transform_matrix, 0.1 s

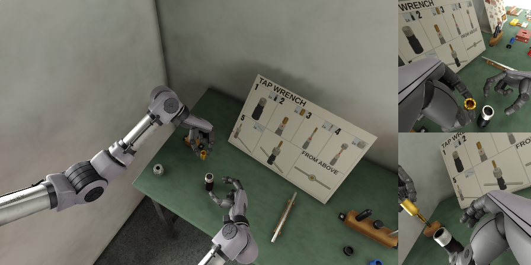R 645 2 82, -3 91 -41, 100 3 0, 52, tips 15 13 124, 23 80 125, 5 80 125, -11 40 66, -27 38 59. L 669 104 172, -33 -48 -81, -90 42 12, 7, tips 14 -29 124, 21 -58 126, 5 -45 62, -12 -43 56, -28 -40 51. Base. Camera 355 -230 1011, 35 40 -84, 73 -68 -2
right matrix: -0.012 1.000 -0.028 0.645 0.408 0.030 0.912 0.002 0.913 0.000 -0.408 0.082; gripper: 0.052; thumb: 0.015 0.013 0.124; index: 0.023 0.080 0.125; middle: 0.005 0.080 0.125; ring: -0.011 0.040 0.066; little: -0.027 0.038 0.059
left matrix: -0.284 -0.901 -0.328 0.669 -0.773 0.418 -0.478 0.104 0.568 0.118 -0.815 0.172; gripper: 0.007; thumb: 0.014 -0.029 0.124; index: 0.021 -0.058 0.126; middle: 0.005 -0.045 0.062; ring: -0.012 -0.043 0.056; little: -0.028 -0.040 0.051
base: 0.000 0.000 0.000

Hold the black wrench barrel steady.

right index: 0.024 0.080 0.125; little: -0.027 0.038 0.060
left matrix: -0.284 -0.901 -0.329 0.669 -0.773 0.418 -0.478 0.104 0.568 0.118 -0.815 0.172; gripper: 0.000; thumb: 0.018 -0.043 0.120; index: 0.020 -0.044 0.121; little: -0.027 -0.040 0.051
